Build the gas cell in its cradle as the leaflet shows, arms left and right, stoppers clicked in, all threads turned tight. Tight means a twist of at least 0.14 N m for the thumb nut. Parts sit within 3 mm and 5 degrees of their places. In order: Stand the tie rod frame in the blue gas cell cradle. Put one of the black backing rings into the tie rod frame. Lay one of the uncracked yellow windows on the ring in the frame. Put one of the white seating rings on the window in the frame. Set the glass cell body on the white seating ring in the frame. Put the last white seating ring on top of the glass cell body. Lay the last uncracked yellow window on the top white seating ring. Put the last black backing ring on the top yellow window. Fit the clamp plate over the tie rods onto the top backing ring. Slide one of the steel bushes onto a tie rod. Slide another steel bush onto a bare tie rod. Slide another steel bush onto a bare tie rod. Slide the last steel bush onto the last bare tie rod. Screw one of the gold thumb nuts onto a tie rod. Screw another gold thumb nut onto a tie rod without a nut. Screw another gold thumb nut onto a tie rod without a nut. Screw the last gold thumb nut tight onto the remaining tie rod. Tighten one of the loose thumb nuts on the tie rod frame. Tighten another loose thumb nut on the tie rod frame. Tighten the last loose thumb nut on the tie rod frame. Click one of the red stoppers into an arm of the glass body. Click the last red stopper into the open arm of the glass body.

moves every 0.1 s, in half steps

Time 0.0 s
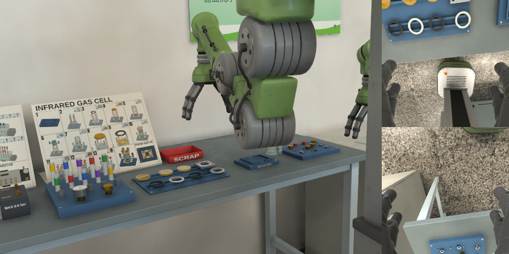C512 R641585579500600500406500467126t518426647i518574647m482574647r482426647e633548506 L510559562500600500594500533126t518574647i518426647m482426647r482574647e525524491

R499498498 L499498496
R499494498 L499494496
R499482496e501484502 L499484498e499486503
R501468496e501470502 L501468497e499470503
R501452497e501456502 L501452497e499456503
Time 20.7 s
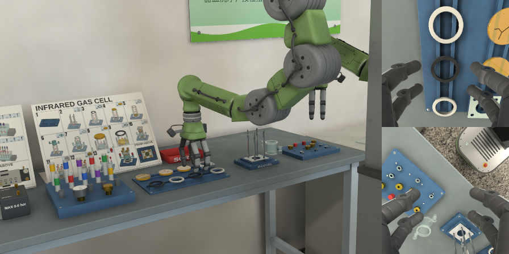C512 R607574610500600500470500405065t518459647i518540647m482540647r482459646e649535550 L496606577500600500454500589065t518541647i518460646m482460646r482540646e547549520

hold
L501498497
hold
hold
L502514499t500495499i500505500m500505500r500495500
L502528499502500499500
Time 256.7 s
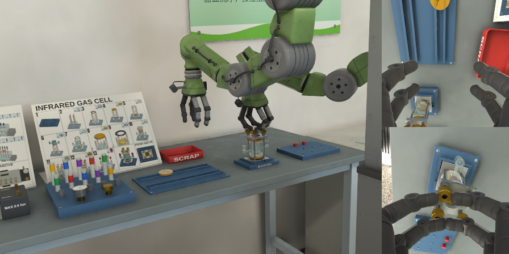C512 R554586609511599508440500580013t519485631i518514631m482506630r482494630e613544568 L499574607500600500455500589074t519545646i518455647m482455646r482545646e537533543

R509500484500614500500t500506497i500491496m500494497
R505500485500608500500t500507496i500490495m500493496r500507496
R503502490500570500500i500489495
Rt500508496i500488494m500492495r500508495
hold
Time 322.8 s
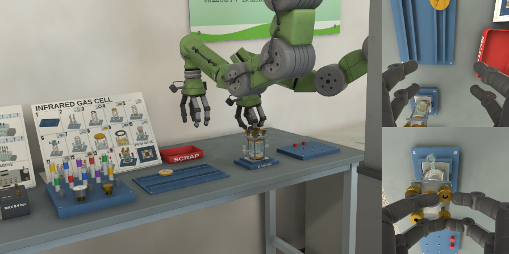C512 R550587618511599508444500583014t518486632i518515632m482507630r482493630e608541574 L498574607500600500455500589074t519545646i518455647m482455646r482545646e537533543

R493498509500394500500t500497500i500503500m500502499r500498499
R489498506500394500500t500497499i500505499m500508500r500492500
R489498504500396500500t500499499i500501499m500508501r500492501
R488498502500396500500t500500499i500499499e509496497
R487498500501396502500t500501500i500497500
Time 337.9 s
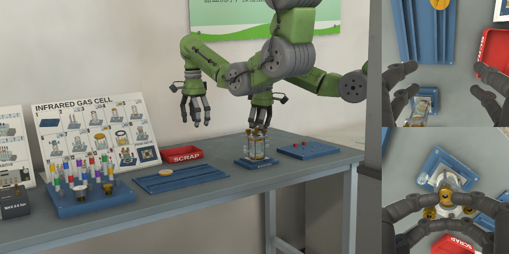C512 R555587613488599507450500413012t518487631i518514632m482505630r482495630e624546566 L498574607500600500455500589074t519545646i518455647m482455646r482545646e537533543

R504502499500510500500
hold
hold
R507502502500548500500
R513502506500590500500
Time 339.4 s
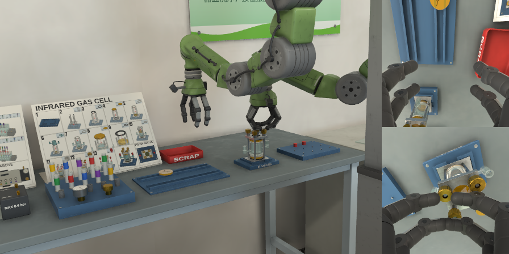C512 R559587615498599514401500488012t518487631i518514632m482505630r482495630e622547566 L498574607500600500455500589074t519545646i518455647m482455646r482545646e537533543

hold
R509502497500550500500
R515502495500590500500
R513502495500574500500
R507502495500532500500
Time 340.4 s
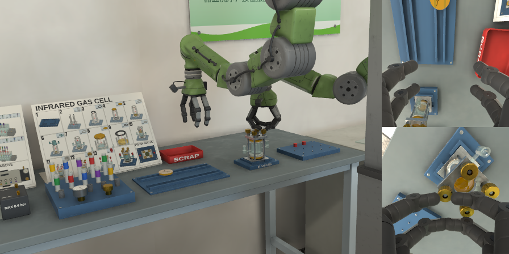C512 R562587615506599513410500544012t518487631i518515631m482505630r482495630e620547567 L499574607500600500455500589074t519545646i518455647m482455646r482545646e537533543

R510502492500570500500
R504502494500532500500
hold
hold
R506502492500550500500
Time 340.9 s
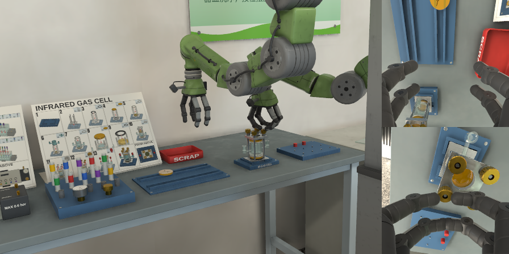C512 R563587614509599510428500570012t518486632i518515632m482505630r482495630e619546568 L499574607500600500455500589074t519545646i518455647m482455646r482545646e537533543

R510502486502592499500
R509502490501576497500
hold
hold
R504502499500502500500
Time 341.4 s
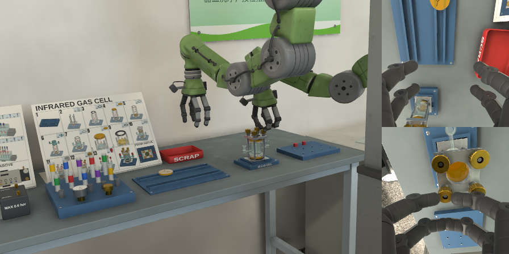C512 R564587612513599505465500594012t518487632i518515631m482505630r482495630e618546569 L498574607500600500455500589074t519545646i518455647m482455646r482545646e537533543

hold
hold
R504502494500536500500
R505502490500566500500
R505502490499554498500
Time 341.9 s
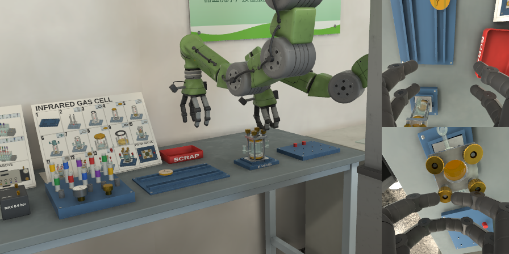C512 R564587611513599502486500599012t518487632i518515631m482505630r482495630e618546569 L499574607500600500455500589074t519545646i518455647m482455646r482545646e537533543

R504502494499524498500
hold
hold
R504500499t500516490i501476484m500479485r500520485
R504500499502494499500t500506497i500491496m500492496r500508496
R501500504502458499500t500499500i500500501m500500501r500501500
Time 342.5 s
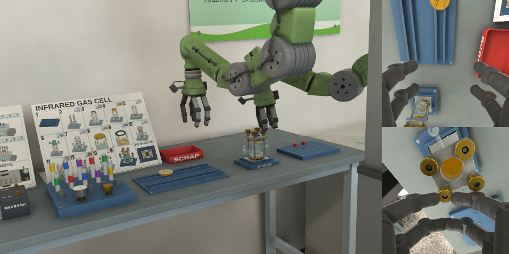C512 R564587611514599501495500600012t518486632i518515632m482505630r482495630e618545569 L498574607500600500455500589074t519545646i518455647m482455646r482545646e537533543

R501500508500418500500t500498500i500501500m500501500r500499500
R498500511500394500500t500497500i500502500m500501499r500499499
R493500511500390500500t500497500i500503500m500501499r500498499
R491498510500390500500t500495499i500506499m500506499r500494499
R490498508500392500500t500499499i500505499m500509500r500491500
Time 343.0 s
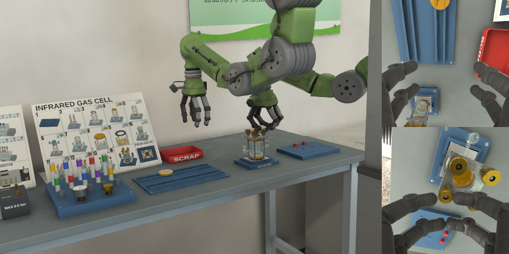C512 R562587614509599511421500561019t518482632i518518632m482508630r482491630e620546567 L499574607500600500455500589074t519545646i518455647m482455646r482545646e537533543

R489498506502392499500i500501499
R488498502502392499500t500502500i500498500
R487498498501392502500i500496500
R487498498501392502500t500501500
R487500494500392500500
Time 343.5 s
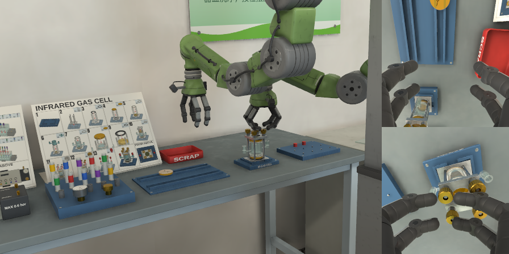C512 R558587615495599514405500470018t518483631i518517631m482516631r482484630e623546566 L498574607500600500455500589074t519545646i518455647m482455646r482545646e537533543

R491500493500398500500
R495498493500434500500
hold
hold
hold
R502500499t500505500i500495500m500495500r500505501
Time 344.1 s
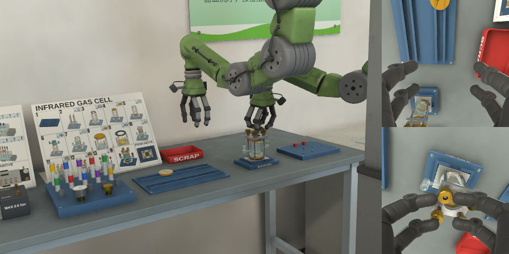C512 R556587614490599510430500429017t518483631i518517631m482516631r482484630e624546566 L498574607500600500455500589074t519545646i518455647m482455646r482545646e537533543

R500500500500502500500
R500500500500504500500i500495500m500495500r500505500
R502498499500506500500t500499499i500499499m500495499r500506499
R502500499500510500500m500495500r500506500
R503500501500514500500m500495500r500505500
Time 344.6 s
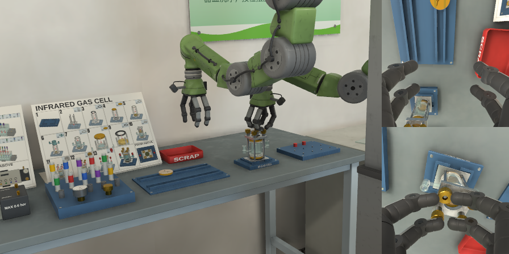C512 R556587614491599510427500432013t518485631i518514631m482509630r482491631e624546566 L499574607500600500455500589074t519545646i518455647m482455646r482545646e537533543

R503498501501514502500m500495500r500505500
R504498501501512502500t500504498i500494497m500495497r500505496
R504500499500510500500t500512494i500483490m500485489r500515489
R504500499500510500500t500518489i500474482m500477481r500524480
R504500499500510500500t500520487i500471479m500476479r500525479
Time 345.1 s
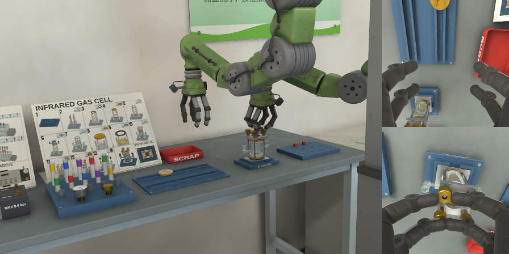C512 R556587614491599511420500440013t518486631i518514631m482506630r482495630e624546566 L499574607500600500455500589074t519545646i518455647m482455646r482545646e537533543

R504502499500512500500i500470478m500475479
R504502499500512500500t501520486
R504502499500510500500m500476480
R504502499500510500500
R504502501500512500500
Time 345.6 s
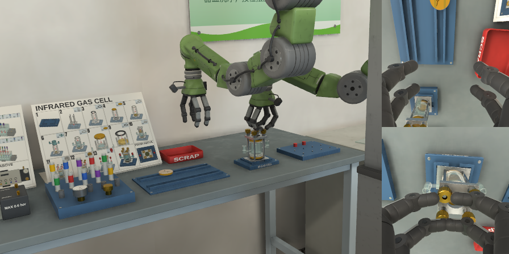C512 R557587614493599512415500447013t519486631i518514631m482505629r482496629e624546566 L498574607500600500455500589074t519545646i518455647m482455646r482545646e537533543

R504502501500512500500
R504502501500512500500
hold
hold
R510502503500552500500
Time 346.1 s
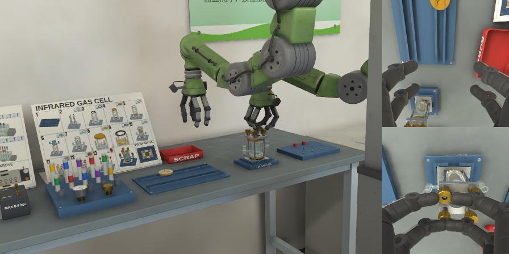C512 R557587614494599512412500453013t519486631i518514631m482505629r482495629e623546566 L498574607500600500455500589074t519545646i518455647m482455646r482545646e537533543

R514502504500594500500
R511502502501576502500
R506502500501532502500
R504502499500508500500
hold
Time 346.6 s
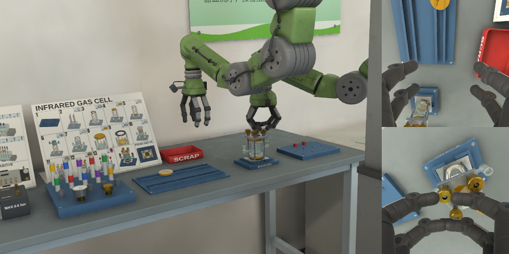C512 R559587615499599514400500496012t519486631i518514631m482505629r482495629e622546566 L499574607500600500455500589074t519545646i518455647m482455646r482545646e537533543

hold
R508502499500538500500
R512502498500568500500
R510502499502556499500
hold
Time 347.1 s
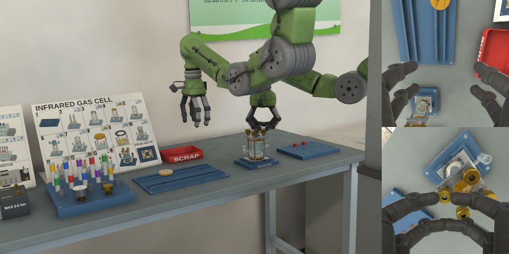C512 R560587615504599514403500526012t519486631i518514631m482505629r482495629e621546567 L498574607500600500455500589074t519545646i518455647m482455646r482545646e537533543

hold
hold
R504500499t499511493i500483491m500486492r500514491
Rt500499500i500499500m500499500r500501500
Ri500501500m500501500r500499500
R504498501t500498500i500502500m500501500
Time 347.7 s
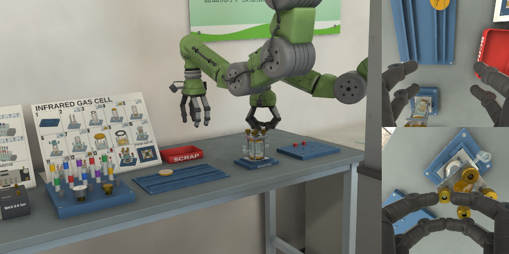C512 R560587615504599514404500528012t519485631i518514631m482507630r482494630e621546567 L498574607500600500455500589074t519545646i518455647m482455646r482545646e537533543

R504494499t500497500i500503500m500501499r500499499
R504488501t500496500i500503500m500502499r500498499
R517476511t500493499i500508499m500511500r500488500
R533470529m500513501r500486501
R558478550498500501500t500497499i500504499
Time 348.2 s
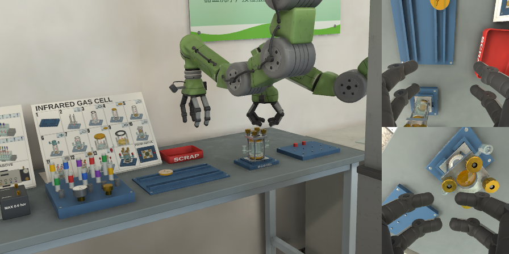C512 R564583618504599514404500528027t519478631i518521631m482515630r482485630e622545567 L498574607500600500455500589074t519545646i518455647m482455646r482545646e537533543

R577498568i500501500m500506501
R585520574t500501500
R583536573
R579548570
R576552567
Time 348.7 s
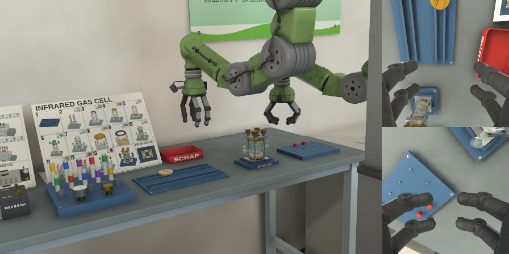C512 R583589636504599512404500528028t519478630i518522631m482521631r482479631e630548572 L499574607500600500455500589074t519545646i518455647m482455646r482545646e537533543

R576556565500500500500
R578556566
R579556568
R574554565
R562550555
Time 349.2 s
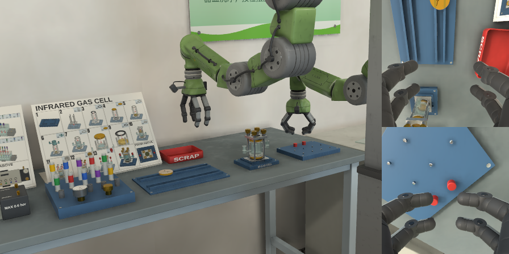C512 R603604654504599511404500528028t519478631i518522631m482521631r482479631e635550578 L499574607500600500455499589074t519545646i518455647m482455646r482545646e537533543

R545542539
R524524519
R508508506
hold
hold
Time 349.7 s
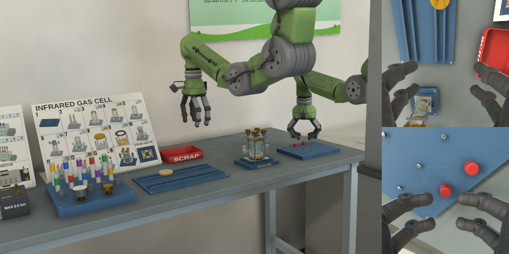C512 R609610659504599512404500528028t519478631i518522631m482521631r482479631e636550580 L499574607500600500455500589074t519545646i518455647m482455646r482545646e538533543

hold
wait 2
R499498498
R499498498
hold
Re498486507
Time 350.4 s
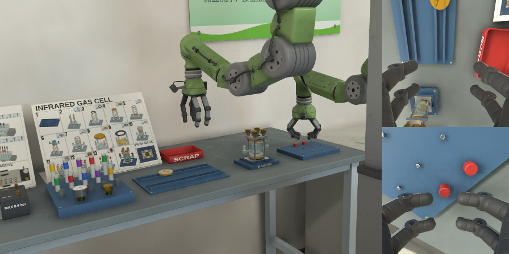C512 R609610659504599512404500528028t519478631i518522631m482521631r482479631e636550580 L499574607500600500455500589074t519545646i518455647m482455646r482545646e538533543

hold
R501504497498502501500t500506500i500495500m500495500r500505500
R502510499
R502514499i500495500m500495500r500505500
R502512499t500503500i500495500m500495500r500505500
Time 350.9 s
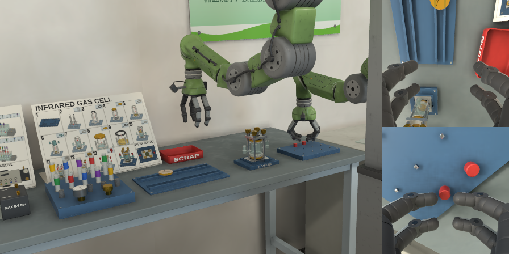C512 R609612659504599511404500529017t519484631i518517631m482516631r482484631e636549581 L499574607500600500455500589074t519545646i518455647m482455646r482545646e537533543

R502506499i500495500m500495500r500505500
R501502497t500502500i500495500m500495500r500505500
Rt500503500i500495500m500495500r500505500
Rt500504500i500495500m500495500r500505500
Rt500499500i500499500m500495500r500505500
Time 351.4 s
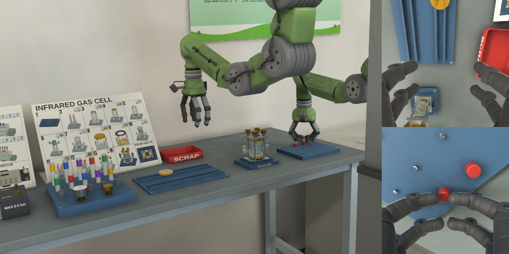C512 R609612659504599511404500529009t519487631i518512632m482509631r482491631e636550581 L499574607500600500455500589074t519545646i518455647m482455646r482545646e537533543

Rm500495500r500505500
Rt500502499i500496498m500498499r500502499
Rt500505498i500493497m500496497r500504497
hold
Rm500496497r500504497
hold
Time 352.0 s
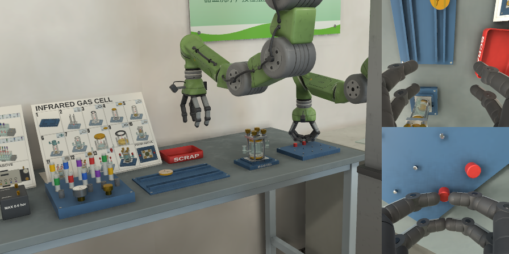C512 R609613659504599511404500529009t519487631i518512631m482506630r482494630e636550581 L499574607500600500455500589074t519545646i518455647m482455646r482545646e537533543

R502494499i500492496
R502482499
R496462495501504502500t499505497m500496498r500504498
R487438488501510502500t499506497i500491496m500495498r500505498
R470430470500518500500t500507496i500491495m500494497r500506497
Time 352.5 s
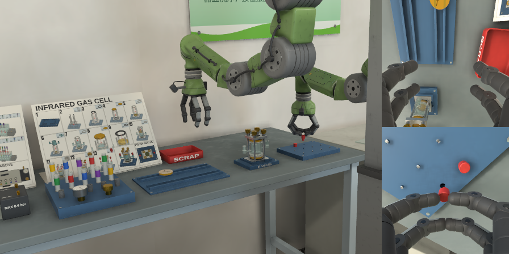C512 R607603658503599512406499533009t518486631i518511631m482506630r482494630e636549580 L499574607500600500455500589074t519545646i518455647m482455646r482545646e537533543

R447434451499524498500i500490494m500494496
R431442435497528499500t500508496i500489494m500493496r500507496
R425444431498528501500
R425446431498528501500t500509495i500487493m500491495r500509495
R425448431498528501500
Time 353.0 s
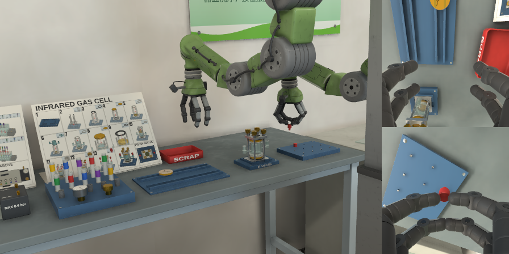C512 R590589642506599510416499555009t518487632i518511632m482506629r482494630e631547575 L499574607500600500455500589074t519545646i518455647m482455646r482545646e537533543

R426446433500528500500t500510493i500486491m500490493r500510493
R425446431500528500500
R427458430497528499500t500511493i500484490m500489493r500512493
R428478432498528501500t500511492i500483489m500488492r500512492
R444508448498522501500
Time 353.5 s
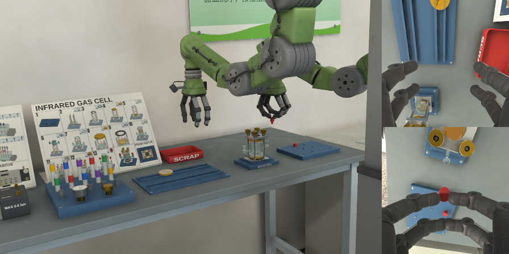C512 R571580625509599509432499574009t518487632i518511631m482506629r482494629e622542573 L499574607500600500455500589074t519545646i518455647m482455646r482545646e537533543

R468542469498514501500t500512492i500482488m500486491r500514491
R492558488498508501500
R501554497t500513491i500480487m500485490r500515490
R504536499t500514490i499480486m500484489r500516489
R504516499
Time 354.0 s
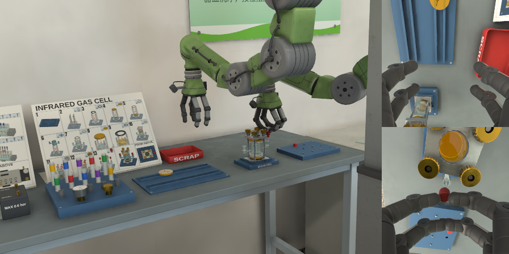C512 R568591623509599507436500577009t518487632i518511631m482505629r482495629e621547571 L499574607500600500455500589074t519545646i518455647m482455646r482545646e537533543

Rt501515489i499478485m500484488r500516488
R501498497
hold
R499502498
R497508499
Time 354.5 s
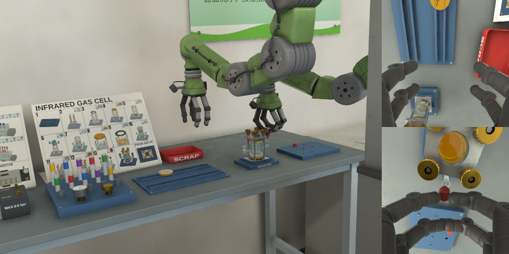C512 R568592622509599507436500577009t519487632i518511632m482505629r482495629e621548571 L498574607500600500455500589074t519545646i518455647m482455646r482545646e537533543

R495512498
R495512498502498499500
R499512498
R502512499
R504512499
